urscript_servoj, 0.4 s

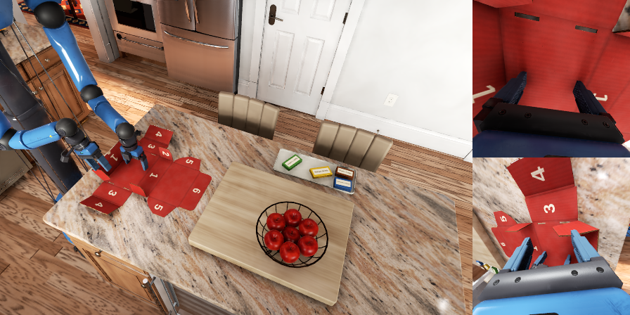R joints -17 -6 122 -7 -92 -75, 455 -124 118, 42 0 -91, -91 0 -42, 76. L joints -25 20 74 0 -94 -65, 510 18 15, 0 0 -100, 100 0 0, 93. Torso joints 830. Base. Camera 1285 -667 1123, -23 63 -75, 92 38 4
servoj([-0.3050, -0.1098, 2.1282, -0.1208, -1.6090, -1.3004]) # right
rq_move(49) # right
servoj([-0.4296, 0.3427, 1.2989, 0.0006, -1.6435, -1.1363]) # left
rq_move(2) # left
set_torso([0.830])
set_base([0.000, 0.000, 0.0000])

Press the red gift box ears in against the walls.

servoj([-0.2667, -0.0172, 1.9984, -0.1054, -1.5602, -1.3303]) # right
rq_move(60) # right
servoj([-0.4295, 0.3435, 1.2691, 0.0027, -1.6162, -1.1366]) # left
rq_move(1) # left
set_torso([0.829])
